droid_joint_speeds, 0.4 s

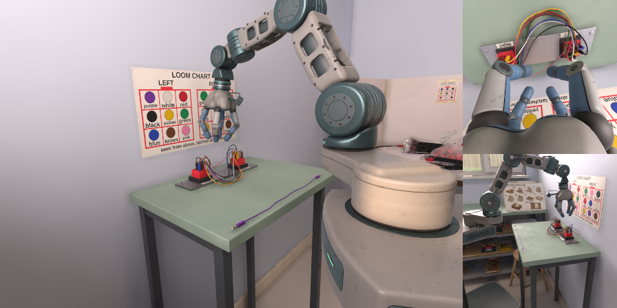R joints 74 -37 23 87 -8 61 -37, 484 -411 995, 15 -4 -99, 98 12 15, 45, tips 0 -32 157, 31 0 157, 0 32 157, -32 0 157. Torso joints 578. Base. Camera 238 434 1120, 22 -95 -22, -98 -22 -4

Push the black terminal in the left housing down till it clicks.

[-0.65, -0.14, -0.01, 0.02, 1.41, 0.20, 0.59, 0.72, 0.000, 0.000, 0.000, 0.000, 0.000, 0.000, 0.000, 0.000, 0.000, 0.000, 0.000, 0.000, 0.000, 0.000, 0.000, 0.002]
